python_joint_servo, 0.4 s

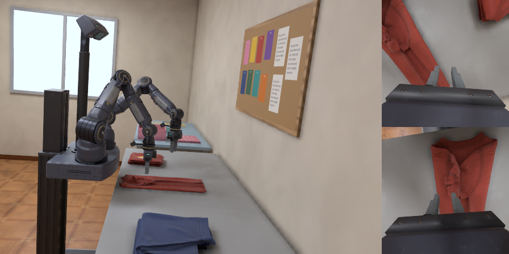R joints -71 64 -53 121 55 36 -18, 340 -41 98, 0 0 -100, 0 100 0, 30. L joints 18 43 35 97 130 -62 -169, 487 174 173, 0 0 -100, 49 87 0, 29. Torso joints 584. Base. Camera 371 -1739 642, 11 98 -16, 99 -9 10
right.servo_j([-1.231, 1.113, -0.920, 2.112, 0.958, 0.632, -0.308])
right.gripper.move(0.030)
left.servo_j([0.318, 0.744, 0.613, 1.695, 2.266, -1.081, -2.944])
left.gripper.move(0.029)
torso.move(0.584)
base.move(0.000, 0.000, 0.000)

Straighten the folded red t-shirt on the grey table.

right.servo_j([-1.151, 1.173, -0.742, 2.152, 1.116, 0.456, -0.408])
left.servo_j([0.318, 0.745, 0.613, 1.694, 2.266, -1.081, -2.944])
